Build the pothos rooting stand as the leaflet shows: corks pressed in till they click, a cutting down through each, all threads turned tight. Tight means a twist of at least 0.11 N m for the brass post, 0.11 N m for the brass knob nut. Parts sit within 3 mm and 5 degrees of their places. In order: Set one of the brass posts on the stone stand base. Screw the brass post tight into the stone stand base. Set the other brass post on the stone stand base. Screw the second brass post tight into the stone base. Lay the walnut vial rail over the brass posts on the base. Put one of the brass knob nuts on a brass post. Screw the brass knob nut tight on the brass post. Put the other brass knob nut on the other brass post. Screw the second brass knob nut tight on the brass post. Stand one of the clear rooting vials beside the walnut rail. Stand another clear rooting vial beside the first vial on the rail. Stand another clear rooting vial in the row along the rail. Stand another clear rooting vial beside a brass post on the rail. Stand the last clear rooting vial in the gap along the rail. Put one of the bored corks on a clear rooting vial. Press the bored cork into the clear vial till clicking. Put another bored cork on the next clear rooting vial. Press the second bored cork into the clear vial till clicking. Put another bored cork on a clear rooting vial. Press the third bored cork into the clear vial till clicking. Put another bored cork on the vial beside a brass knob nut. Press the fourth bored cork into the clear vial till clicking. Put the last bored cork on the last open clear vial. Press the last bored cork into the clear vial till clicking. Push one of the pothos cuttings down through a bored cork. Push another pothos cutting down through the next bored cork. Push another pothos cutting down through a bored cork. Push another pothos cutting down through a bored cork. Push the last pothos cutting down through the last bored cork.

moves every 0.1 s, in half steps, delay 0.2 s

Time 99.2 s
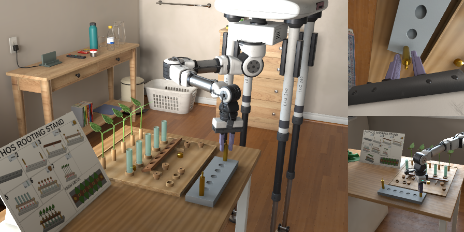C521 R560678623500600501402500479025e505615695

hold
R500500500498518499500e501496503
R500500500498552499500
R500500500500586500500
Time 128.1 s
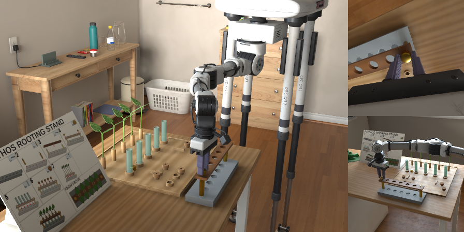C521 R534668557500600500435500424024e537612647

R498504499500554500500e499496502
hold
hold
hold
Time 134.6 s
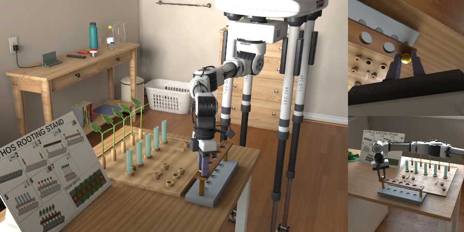C521 R534669557500600501507501400024e537612647

R498500499498624499500
R498500499498616499500
R498500499500604500500e500500500
R498500499500574500500
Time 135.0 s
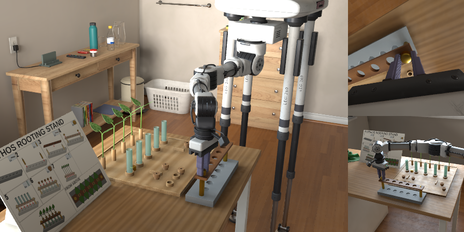C521 R534669557500600500428500430024e537612647

R498500499500538500500
hold
hold
hold
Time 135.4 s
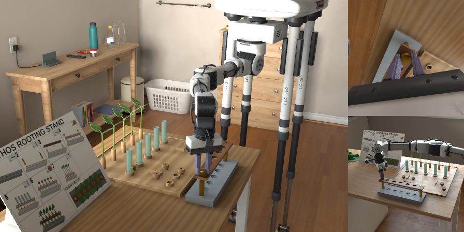C521 R534669557500600501405500468024e537612647

R498500499500498500510
R498500499500498500508
hold
hold
hold
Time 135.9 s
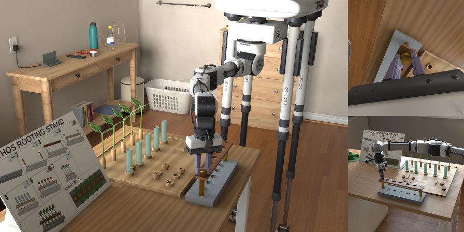C521 R533669557500600501405500467034e537612647

hold
R502500501500482500500
R502500501499448502500
R500500500499414502500
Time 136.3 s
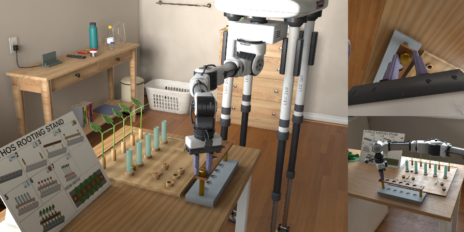C521 R533669557500600501407500464032e537612647

R500500500500390500500e499496502
R500502500500380500500
R500500500500376500500
R500500500500374500500e500498500
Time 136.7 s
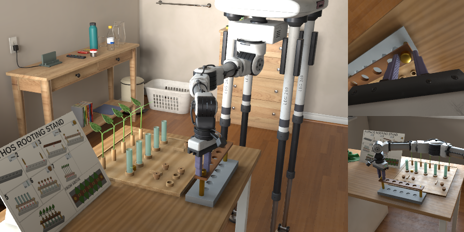C521 R534669557500600500453500412032e536612647

R500500500502372501500
R500500500499374502500
R500500500499374502500e497498501
R498500499500374500500
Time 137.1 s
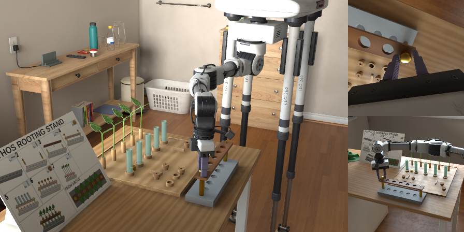C521 R534669557500600500538500408032e537612647

R500500500502374501500
R502502501502374501500e501498498
R500500500499372502500
R498498499499374502500
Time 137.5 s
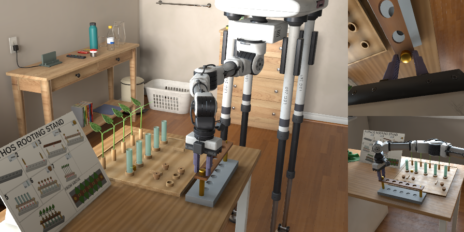C521 R534669557500600501596500471032e537612647

R500498500500374500500e500498500
R500502500502374501500
R500500500499374502500
R500502500499374502500
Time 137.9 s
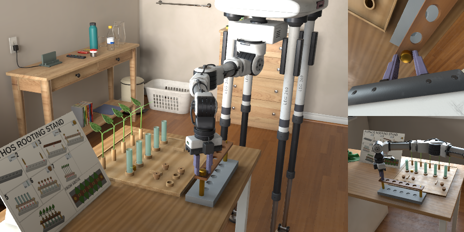C521 R533669556500600500576500565032e537611647

R500500500500374500500e498494499
R500500500502372501500
R500498500499372502500
R500500500499374502500
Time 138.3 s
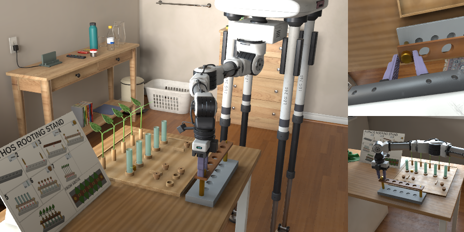C521 R533669557500600500509500600032e537611647

R500500500500374500500e500496500
R500500500502382501500
R500498500499396502500
R500502500500426500468
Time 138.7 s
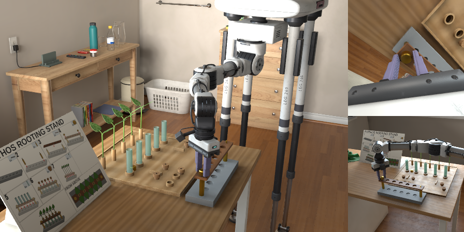C521 R533669557500600500430500571032e537611647

R498500499500462500500
hold
hold
hold
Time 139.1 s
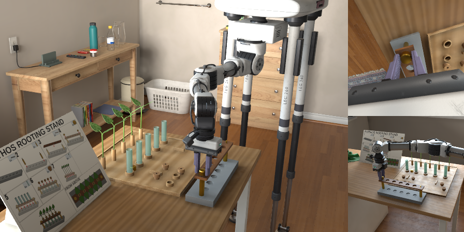C521 R533669556500600500410500543024e537612647

hold
R500500500500520500500
R500500500500552500500e497494501
R500500500500586500500
R500500500500608500500
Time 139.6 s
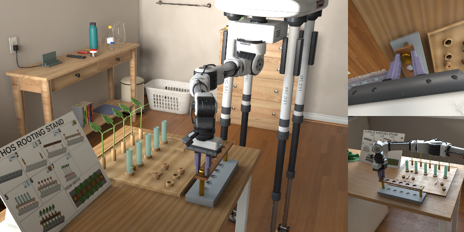C521 R533669556500600500418500557024e537611647

R500500500498620499500
R503500499498626499500
R501500498498626499500
R501500498498626499500e498492499
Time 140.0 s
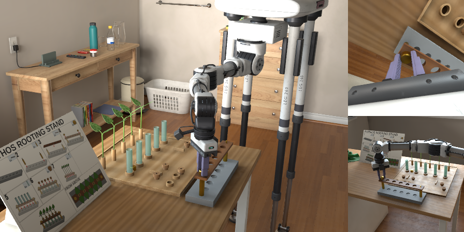C521 R533669557499600501496499600024e537612647

R501500498498626499500
R502500496498626499500e498492499
R502500496498626499500
R502500496498626499500
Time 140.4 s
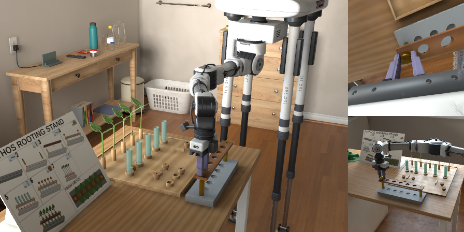C521 R533669557499600501574500567024e537611647

R500500496498626499500e499498502
R500500496498626499500
R500500496498628499500
R500500496498628499500e497500501
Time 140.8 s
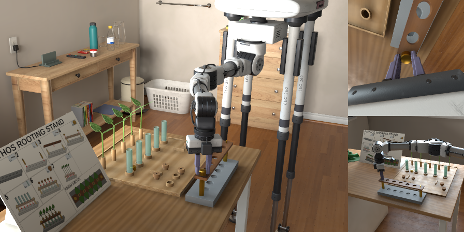C521 R534669557500600501600500496024e537611647

R498500495497626501500
R498500495497626501500
R497500496497626501500e496500503
R497500496497626501500
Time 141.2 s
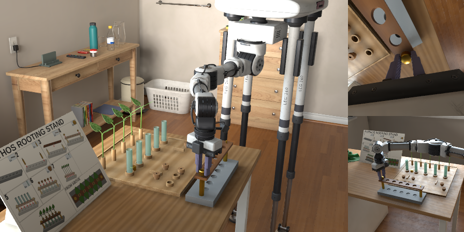C521 R534669557500600501560501420024e537612647

R497500496497626501500
R497500496498628499500e498500504
R496500498498628499500
R496500498497626501500
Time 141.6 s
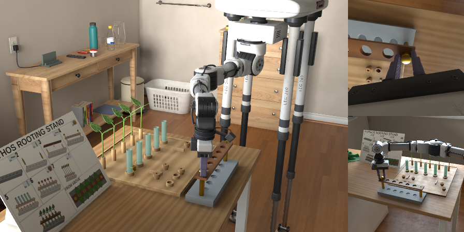C521 R534669557500600501476501403024e537612647

R496500498499618502500e498498504
R498500499500604500500
R498500499500574500500
R497500501499538502500
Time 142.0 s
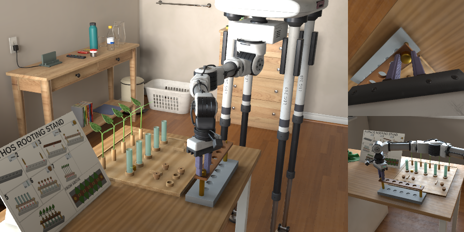C521 R534669556500600501413501452024e537612647

hold
hold
hold
R498500499500500500510
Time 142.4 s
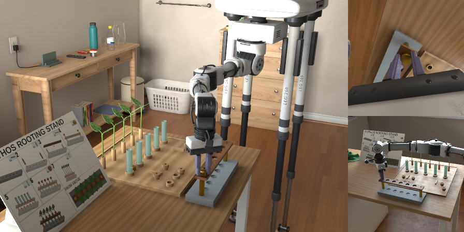C521 R534669556500600500406500467024e537612647

R498500499500500500508
hold
hold
hold
hold
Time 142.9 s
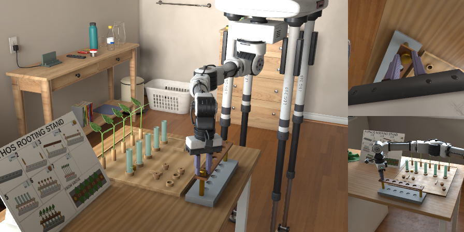C521 R533669556500600500406500467034e537612647

R502500501500480500500
R502500501500448500500
R500500500500414500500e499494502
R500500500499390502500
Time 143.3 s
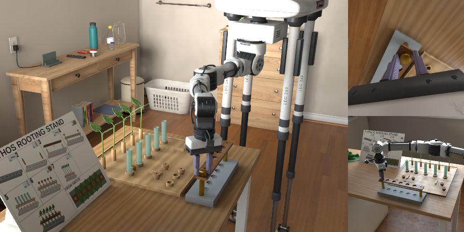C521 R534669557500600500412500453032e537613647

R500498500499378502500
R500500500500374500500
R500500500502374501500e503496499
R500500500502374501500
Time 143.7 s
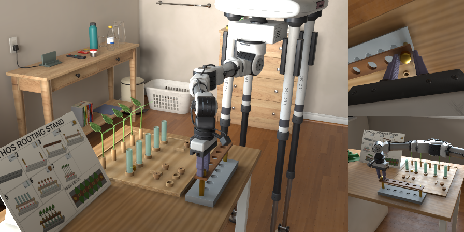C521 R533669556500600500474500403032e537612647

R500500500499374502500
R500502500500374500500e497498501
R500500500500374500500
R500498500500374500500
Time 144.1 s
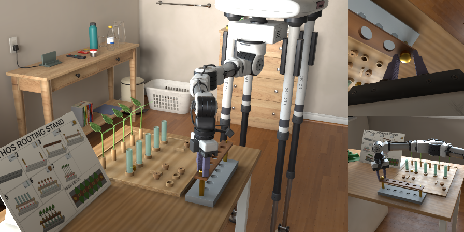C521 R534669557500600500558500419032e536612647

R500500500500374500500e500498500
R499502502501374503500
R500500500499374502500
R500500500500374500500e500500500
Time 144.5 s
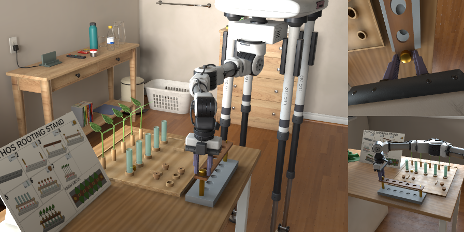C521 R534669557500600500600500504032e537611647

R498500499500374500500
R500500500499372502500
R502500501499372502500
R500500500501374503500e500494500
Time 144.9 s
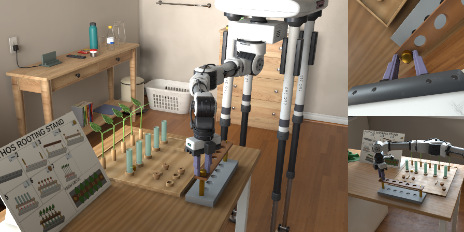C521 R534669556500600500568500573032e537612647

R500500500501374503500
R500500500499374502500
R500500500500374500500e498500499
R498500499500374500500
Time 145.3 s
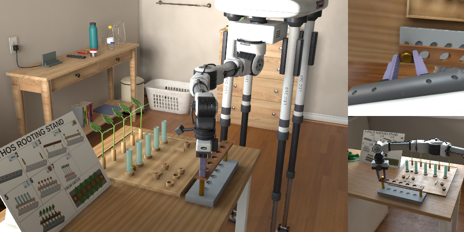C521 R534669557500600500486500599032e536612647

R501498498500382500500
R500500500500396500500e500498500
R500500500499426502468
R500500500499462502500
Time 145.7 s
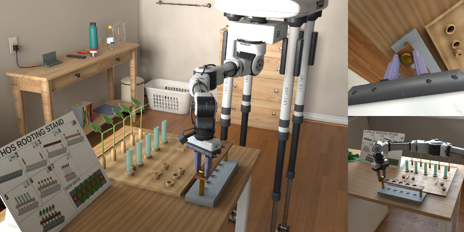C521 R534669556500600500418500557032e537612647

hold
hold
R500500500
hold
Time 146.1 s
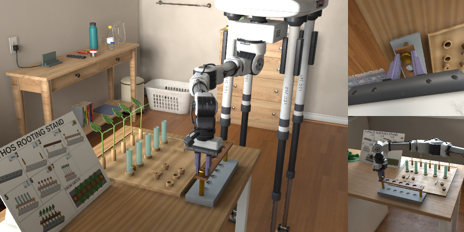C521 R534669557500600500410500543024e536611647

R500500500500520500500
R500500500500552500500
R500500500501584498500e501498498
R500500500501608498500
R501500498501622498500
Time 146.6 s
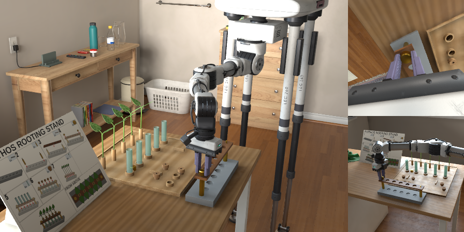C521 R533669557500600500428500569024e536611647

R501500498498626499500
R501500498498626499500e497496501
R501500498498626499500
R501500498498626499500
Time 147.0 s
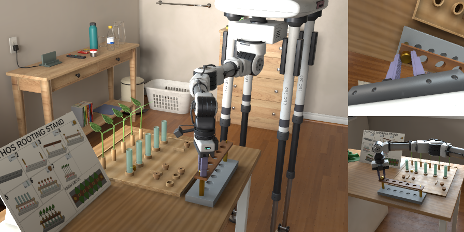C521 R533669557500600500506500600024e537612647

R501500498498626499500
R501500498498628499500
R500500496498628499500e500492500
R500500496498626499500
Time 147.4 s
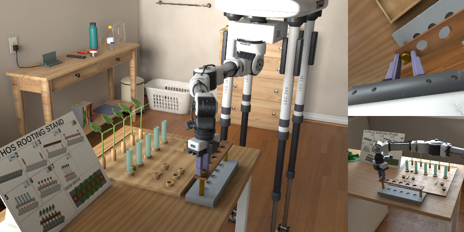C521 R533669557499600501581500558024e537613647

R500500496498626499500
R500500496498626499500e497500501
R499500497498626499500
R499500497498626499500
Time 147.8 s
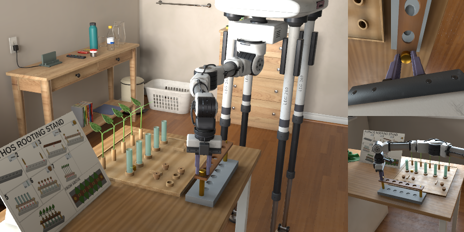C521 R534669557500600501597501474024e537612647

R499500497498626499500e497498501
R499500497498626499500
R497500496497628501500
R497500496497628501500e496500503
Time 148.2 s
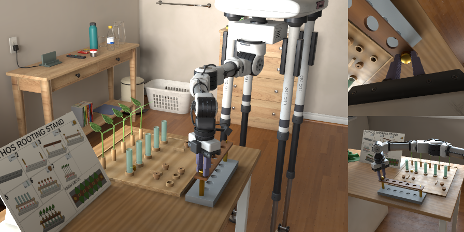C521 R534669557500600501541501409024e537611647

R497500496497626501500
R497500496497626501500
R498500499497626501500e494502503
R498500499497618501500
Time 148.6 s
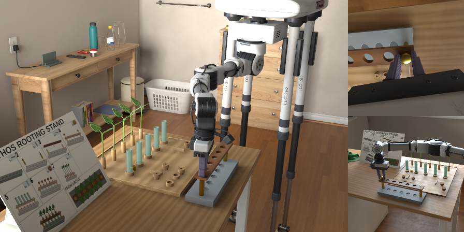C521 R534669557500600501446501416024e537612647

R498500499498604499500
R498500499500576500500
R498500499499538502500
Re497494501
